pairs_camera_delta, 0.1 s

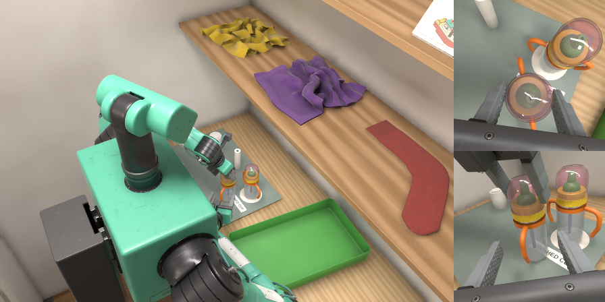R -17 171 1587, 22 -50 84, 98 12 -18, 70. L 4 85 1625, 34 44 83, 68 50 -54, 57. Base. Camera 1339, -1 -72 -69

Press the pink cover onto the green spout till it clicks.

R: position x=+0 y=+0 z=+0 | L: position x=-1 y=+3 z=+2 rotation rx=+0.5 ry=+0.4 rz=-0.4 grip=-13 | base forward=+0 left=+0 turn_left=+0.0
